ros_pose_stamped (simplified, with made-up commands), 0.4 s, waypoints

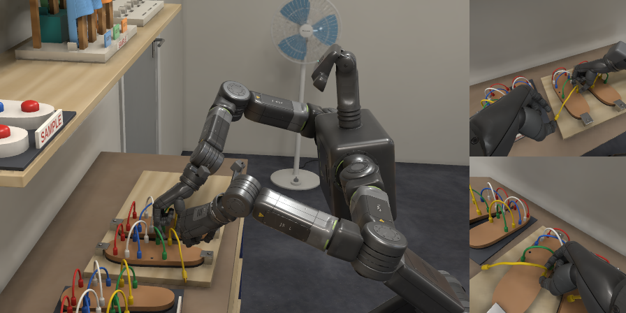R 539 185 72, -3 30 -95, 100 9 -1, 7, tips 15 31 125, 15 63 125, 6 43 74, -10 40 66, -21 39 60. L 461 348 152, -7 -47 -88, -99 15 0, 10, tips 15 -29 124, 16 -64 125, 6 -44 74, -10 -40 66, -21 -39 59. Base. Camera 469 1746 911, -6 -93 -37, -100 5 3
right_pose: {position: {x: 0.5388, y: 0.1855, z: 0.0718}, orientation: {x: -0.667, y: -0.729, z: -0.101, w: 0.114}}
right_gripper: {position: 0.0070}
right_thumb: {thumb_x: 0.0152, thumb_y: 0.0311, thumb_z: 0.1246}
right_index: {index_x: 0.0152, index_y: 0.0627, index_z: 0.1252}
right_middle: {middle_x: 0.0062, middle_y: 0.0434, middle_z: 0.0741}
right_ring: {ring_x: -0.0100, ring_y: 0.0403, ring_z: 0.0661}
right_little: {little_x: -0.0212, little_y: 0.0391, little_z: 0.0600}
left_pose: {position: {x: 0.4615, y: 0.3484, z: 0.1516}, orientation: {x: 0.632, y: -0.736, z: 0.159, w: 0.183}}
left_gripper: {position: 0.0098}
left_thumb: {thumb_x: 0.0145, thumb_y: -0.0290, thumb_z: 0.1239}
left_index: {index_x: 0.0156, index_y: -0.0641, index_z: 0.1250}
left_middle: {middle_x: 0.0062, middle_y: -0.0436, middle_z: 0.0741}
left_ring: {ring_x: -0.0099, ring_y: -0.0405, ring_z: 0.0661}
left_little: {little_x: -0.0211, little_y: -0.0392, little_z: 0.0593}
base: {forward: 0.0000, left: 0.0000, turn_left: 0.000}

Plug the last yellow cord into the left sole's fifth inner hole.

right_pose: {position: {x: 0.5384, y: 0.1859, z: 0.0750}, orientation: {x: -0.670, y: -0.732, z: -0.080, w: 0.092}}
right_gripper: {position: 0.0077}
right_thumb: {thumb_x: 0.0151, thumb_y: 0.0310, thumb_z: 0.1246}
right_index: {index_x: 0.0146, index_y: 0.0632, index_z: 0.1254}
right_middle: {middle_x: 0.0061, middle_y: 0.0435, middle_z: 0.0738}
right_ring: {ring_x: -0.0101, ring_y: 0.0403, ring_z: 0.0657}
right_little: {little_x: -0.0210, little_y: 0.0391, little_z: 0.0596}
left_pose: {position: {x: 0.4614, y: 0.3483, z: 0.1508}, orientation: {x: 0.632, y: -0.736, z: 0.159, w: 0.184}}
left_gripper: {position: 0.0101}
left_index: {index_x: 0.0151, index_y: -0.0648, index_z: 0.1250}
left_middle: {middle_x: 0.0062, middle_y: -0.0435, middle_z: 0.0741}
left_ring: {ring_x: -0.0100, ring_y: -0.0405, ring_z: 0.0656}
left_little: {little_x: -0.0211, little_y: -0.0393, little_z: 0.0589}
